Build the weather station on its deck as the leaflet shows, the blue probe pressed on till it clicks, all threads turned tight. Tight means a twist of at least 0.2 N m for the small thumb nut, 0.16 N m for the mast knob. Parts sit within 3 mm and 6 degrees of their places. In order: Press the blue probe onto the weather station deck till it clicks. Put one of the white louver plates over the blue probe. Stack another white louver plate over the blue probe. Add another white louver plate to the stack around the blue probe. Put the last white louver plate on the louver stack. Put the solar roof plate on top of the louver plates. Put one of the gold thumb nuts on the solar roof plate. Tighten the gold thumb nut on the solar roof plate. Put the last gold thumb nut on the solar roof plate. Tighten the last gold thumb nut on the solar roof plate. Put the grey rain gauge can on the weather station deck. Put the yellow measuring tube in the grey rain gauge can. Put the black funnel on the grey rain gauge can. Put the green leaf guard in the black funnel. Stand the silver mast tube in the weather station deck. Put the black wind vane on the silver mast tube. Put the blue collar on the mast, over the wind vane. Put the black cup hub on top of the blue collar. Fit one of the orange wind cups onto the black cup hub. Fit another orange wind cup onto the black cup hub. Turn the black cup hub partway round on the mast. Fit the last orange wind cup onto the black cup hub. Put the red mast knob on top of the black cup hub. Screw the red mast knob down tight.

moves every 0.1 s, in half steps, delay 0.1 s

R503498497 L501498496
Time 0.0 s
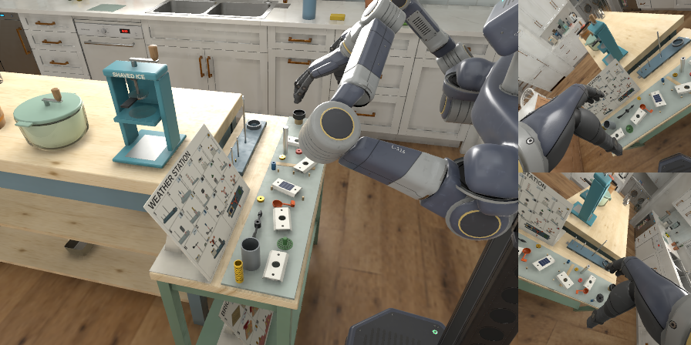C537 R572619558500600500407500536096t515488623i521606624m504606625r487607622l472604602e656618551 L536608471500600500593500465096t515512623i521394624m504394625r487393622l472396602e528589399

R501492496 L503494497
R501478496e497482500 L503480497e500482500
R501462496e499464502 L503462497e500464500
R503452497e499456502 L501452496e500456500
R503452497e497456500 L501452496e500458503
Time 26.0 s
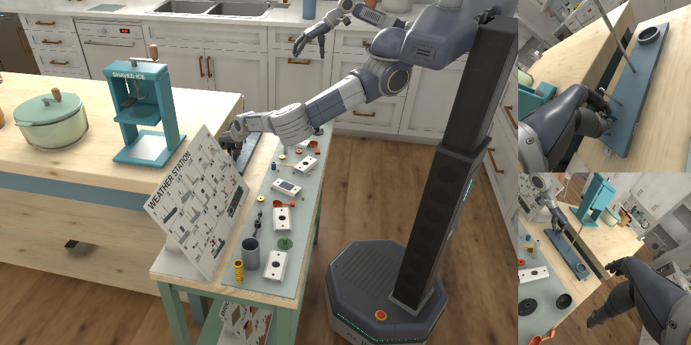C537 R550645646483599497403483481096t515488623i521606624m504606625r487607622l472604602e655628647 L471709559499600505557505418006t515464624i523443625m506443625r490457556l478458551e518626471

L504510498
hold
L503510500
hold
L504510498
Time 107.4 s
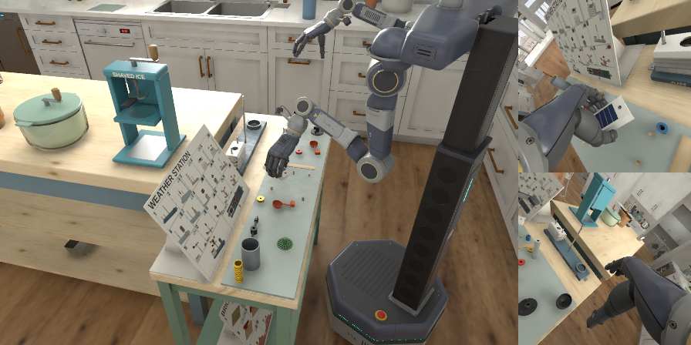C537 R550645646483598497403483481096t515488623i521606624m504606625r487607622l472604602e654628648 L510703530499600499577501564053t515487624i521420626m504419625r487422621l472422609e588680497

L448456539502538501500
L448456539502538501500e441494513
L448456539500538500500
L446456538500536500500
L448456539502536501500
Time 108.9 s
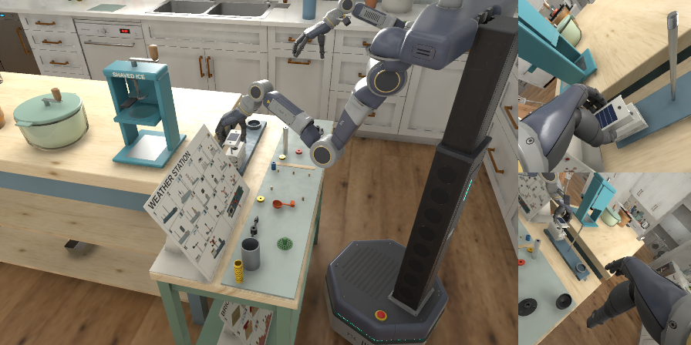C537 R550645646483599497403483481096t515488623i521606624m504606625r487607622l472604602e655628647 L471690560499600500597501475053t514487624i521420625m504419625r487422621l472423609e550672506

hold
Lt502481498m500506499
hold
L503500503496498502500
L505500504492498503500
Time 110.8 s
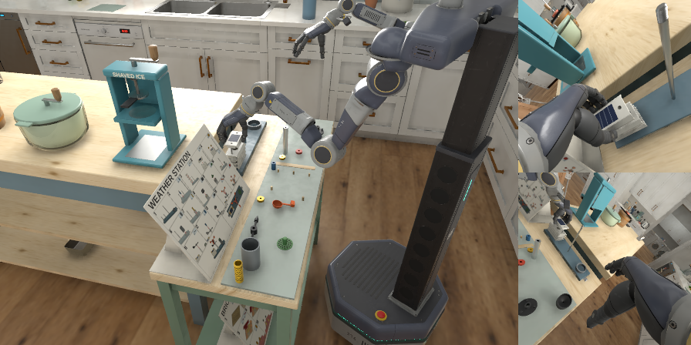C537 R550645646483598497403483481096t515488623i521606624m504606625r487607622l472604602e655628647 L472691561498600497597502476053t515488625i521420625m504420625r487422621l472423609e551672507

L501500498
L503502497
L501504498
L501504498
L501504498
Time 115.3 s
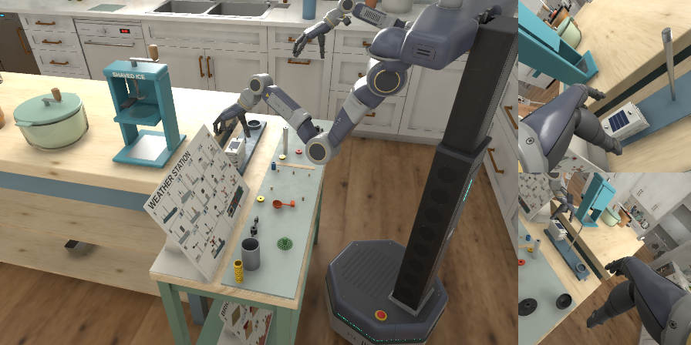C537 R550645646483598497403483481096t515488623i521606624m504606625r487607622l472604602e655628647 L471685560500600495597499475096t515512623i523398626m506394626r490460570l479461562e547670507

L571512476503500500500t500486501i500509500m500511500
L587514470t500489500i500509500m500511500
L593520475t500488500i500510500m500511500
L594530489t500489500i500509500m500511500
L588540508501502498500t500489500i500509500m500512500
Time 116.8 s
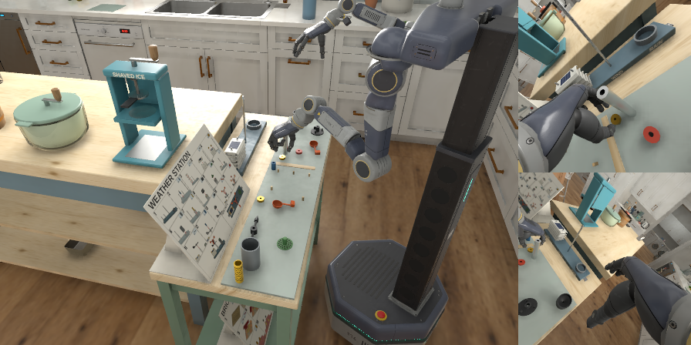C537 R550645646483598497403483481096t515488623i521606624m504606625r487607622l472604602e655628647 L518709568500600500597500474031t515475624i523427625m506429625r490460566l479461559e585680497

Lm500497501
Lr500500501
L498498499
hold
hold
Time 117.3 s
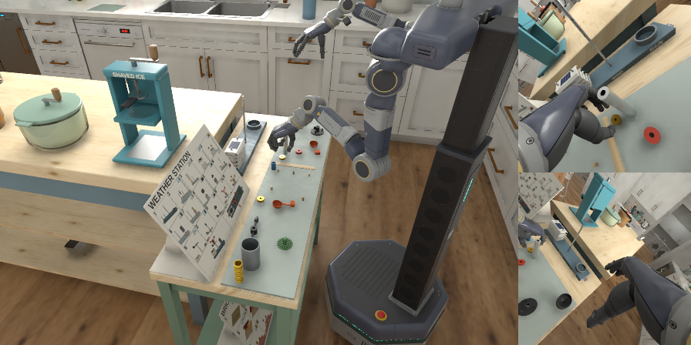C537 R550645646483598497403483481096t515488623i521606624m504606625r487607622l472604602e655628647 L518709568500600500597500474036t515479624i523428625m506427625r490460566l479461560e585680497

hold
L501520498
L501540498502502501500
L500546497
L500540497
L501524498
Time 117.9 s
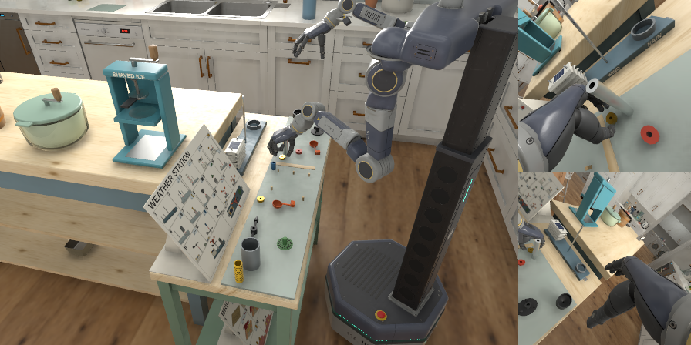C537 R550645646483598497403483481096t515488623i521606624m504606625r487607622l472604602e655628647 L518716568500600500596500473036t515479624i523428625m506427625r490460566l479461560e587680496

hold
hold
Lt500495500i500503500m500504500
Lt500489500i500511500m500512500
hold
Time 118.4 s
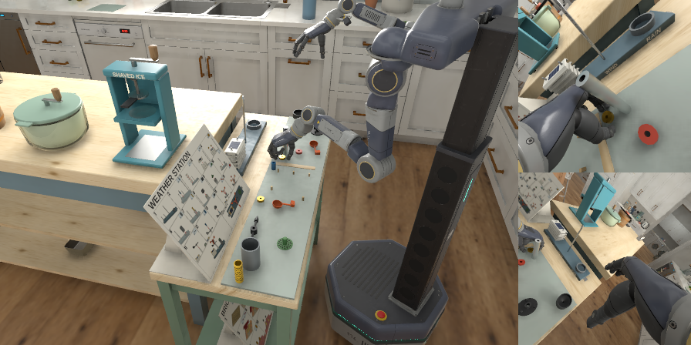C537 R550645646483598497403483481096t515488623i521606624m504606625r487607622l472604602e655628647 L518718568500600500596500473033t515478625i523429625m506430625r490460566l479461560e588680496

Lt501492499i500502500m500503499r500500499l500500499
Lt501485495i499504498m500505497r500500497l500500497
Lt502478493i499507498m500508496
Lt501482494i499509497r500500497l501500497
Lt501486496i499507498r500500497l501499497
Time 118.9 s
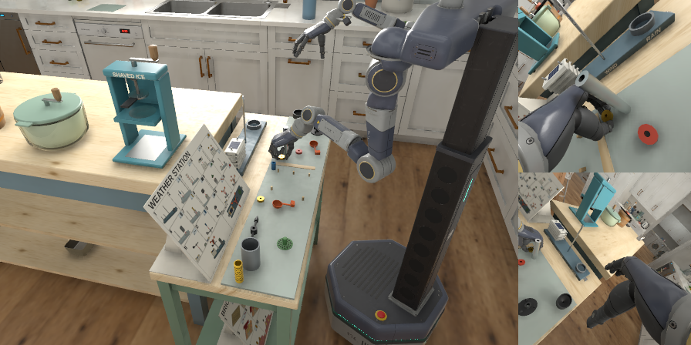C537 R550645646483598497403483481096t515488623i521606624m504606625r487607622l472604602e654628647 L518719568500600500596500473018t515469624i523436625m507436625r490460564l479461557e588680496

Lt501485495i499508497r500500497
Lt500489497i499505499m499507498r500500497l500500498
Lr500500497l500500498
L498496496l500500498
L490472494500498500500m500507497r500499497l500499498
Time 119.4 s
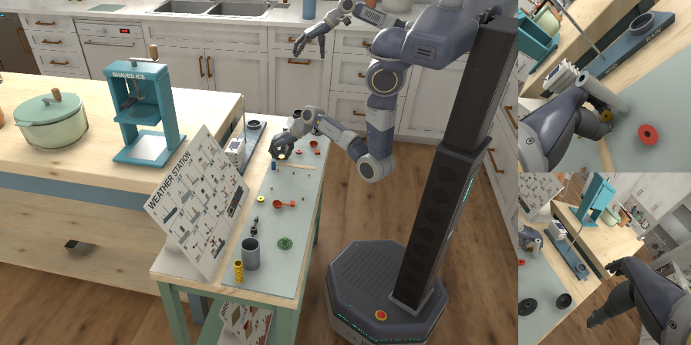C537 R550645646483598497403483481096t515488623i521606624m504606625r487607622l472604602e655628647 L518719568500600500596500473018t515469624i523436625m506436625r490460559l479460553e588680496

L475446489500494500500
L450436481500488500500
L429440473500484500500r499499499l500499499
L419442472500484500500
L420442470500484500500e423490518
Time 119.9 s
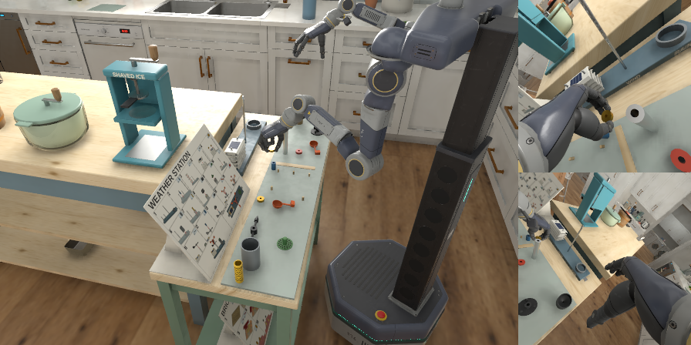C537 R550645646483598497403483481096t515488623i521606624m504606625r487607622l472604602e655628647 L505705564500600500598500483018t515469624i523436625m506436625r490459557l478459551e579680499

L420440470500482500500r500498499
L420440468500482500500
L420442470500484500500
L421444472500484500500
L421460472502484501500
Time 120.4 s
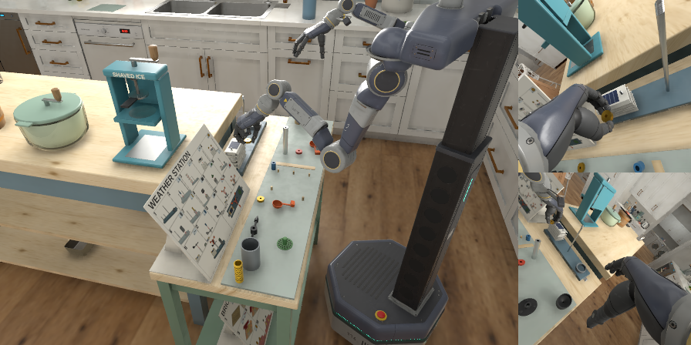C537 R550645646483598497403483481096t515488623i521606624m504606625r487607622l472604602e655628647 L483689556500600500600500498018t515469624i523436625m506436625r490457556l478458551e559676504

L427480471502484501500
L449506480499488502500
L475524489499494502500t500489497
L494520495t500487496i500506498m500507497
Lt500489497i500505498m500506498
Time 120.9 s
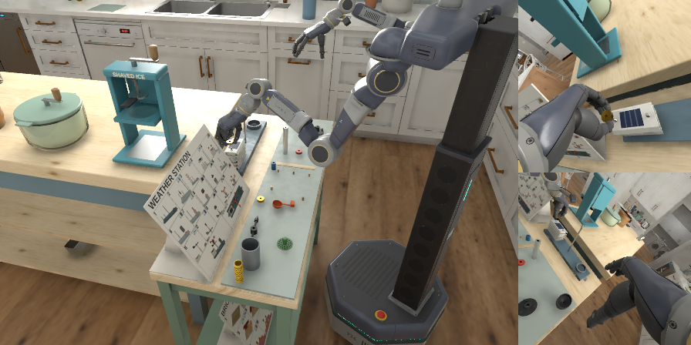C537 R550645646483599497403483481096t515488623i521606624m504606625r487607622l472604602e655628647 L469689551500600500600500509018t515469624i523436625m506436625r490457556l478458551e549671507

hold
hold
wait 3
L503498500
hold
hold
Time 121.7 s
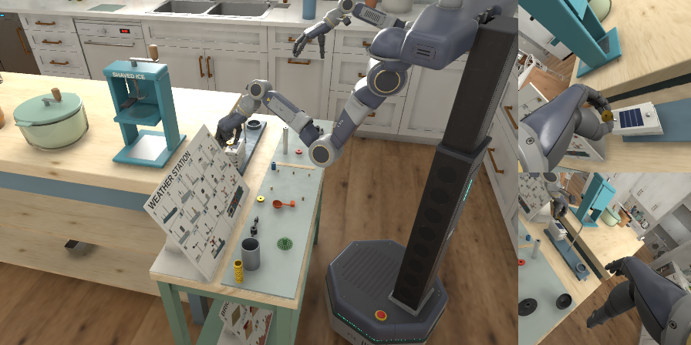C537 R550645646483598497403483481096t515488623i521606624m504606625r487607622l472604602e655628647 L469689551500600500600500509018t515469624i524437624m506436625r490457556l478458551e550671506

hold
L504502501
L506506502
L506506502499500502500
L506504500
L506504500
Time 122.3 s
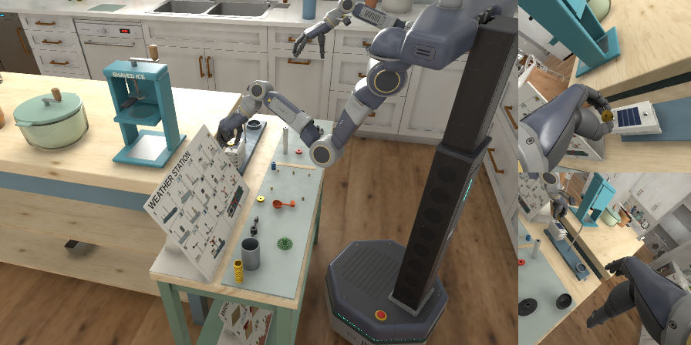C537 R550645646483598497403483481096t515488623i521606624m504606625r487607622l472604602e655628647 L469690552499600499600501509018t515469624i524437624m506436625r490457556l478458551e550672507

L503506500
L501506498
L501504498
L501504498
L501504498
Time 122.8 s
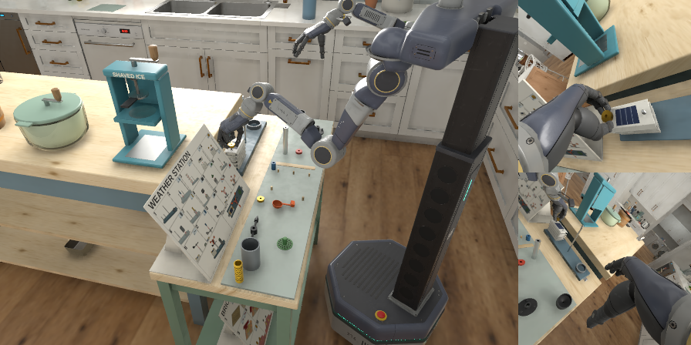C537 R550645646483599497403483481096t515488623i521606624m504606625r487607622l472604602e655628647 L470692552499600499600501509018t515469624i524437624m506436625r490457556l478458551e551672506

L501506498
L501510498t501488497i499505499m499507497
L501514498t502486496i499506499m499508497
L503514497t502484495i499507498m500509497
L501514496t502482494
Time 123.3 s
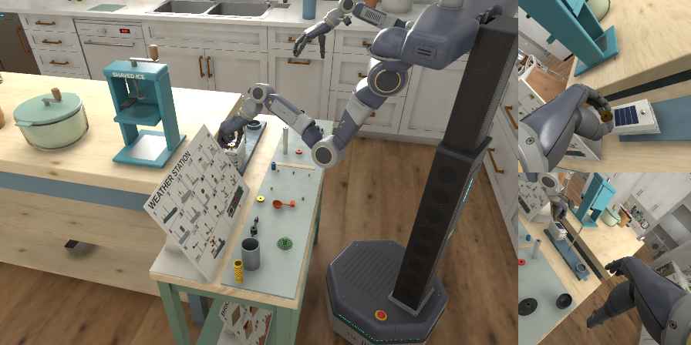C537 R550645646483598497403483481096t515488623i521606624m504606625r487607622l472604602e655628647 L470693552498600499600502509017t515470624i524437625m506437624r490457556l478458551e552672506

Lm500508497
hold
hold
L501492496500500497500
L501476496501500496500
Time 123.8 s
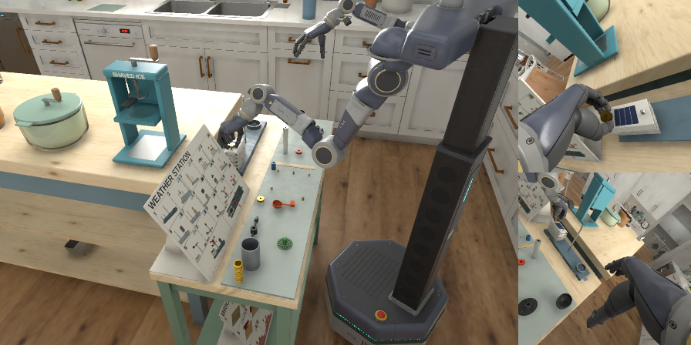C537 R550645646483598497403483481096t515488623i521606624m504606625r487607622l472604602e655628647 L470693552499600499600501509017t516469624i524438624m506437624r490457556l478458551e552672506

L498480496507500495500t500486496i499505499m500507498
L501492496510500495500t500489497i499504499m500506498
L501498496508500497500
hold
L501498498
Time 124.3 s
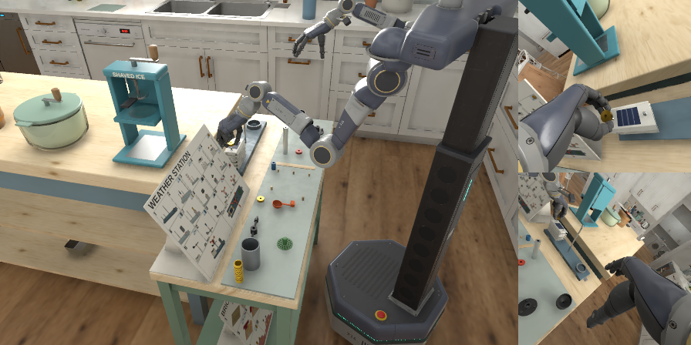C537 R550645646483598497403483481096t515488623i521606624m504606625r487607622l472604602e655628647 L469690552503600505600497509018t515469624i524437625m506436625r490457556l478458551e550672506

hold
hold
L503502500497500503500
L506506500495500503500
L504508498
L501508498
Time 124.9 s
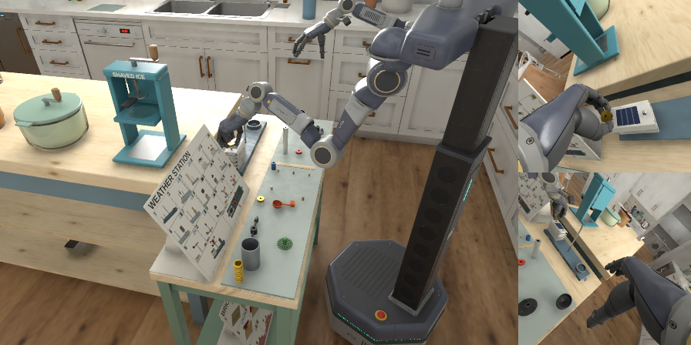C537 R550645646483598497403483481096t515488623i521606624m504606625r487607622l472604602e655628647 L470691552501600502600498509018t515469624i524437625m506436625r490457556l478458551e551672506

L501506498
L501504498
L501504498
L501506498
L501508498t500488497
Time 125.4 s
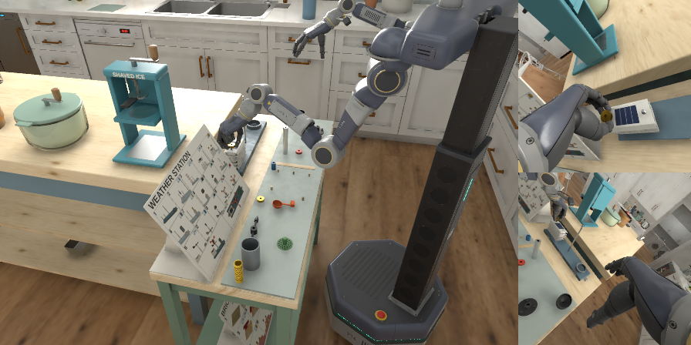C537 R550645646483598497403483481096t515488623i521606624m504606625r487607622l472604602e655628647 L470693552501600502600499509018t515470624i524437624m506436625r490457556l478458551e552672506

L501512498500500500500t500486496i499506498m500507497
L501516498t501483495m500508497
L503516497i499507498
Lt501486496i499506498
Lt501485495i498507498m499509497
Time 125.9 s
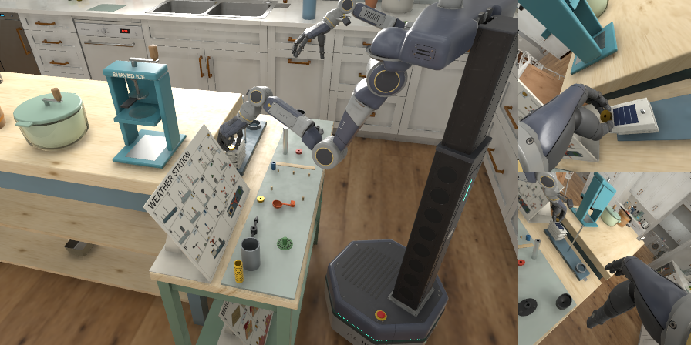C537 R550645646483599497403483481096t515488623i521606624m504606625r487607622l472604602e655628647 L469695552501600502600499509017t515469624i524437624m507436624r490457556l478458551e552673506

Lt501484495
hold
L503502497500504500500
L503502497500522500500
L503500497500546497500e501502477
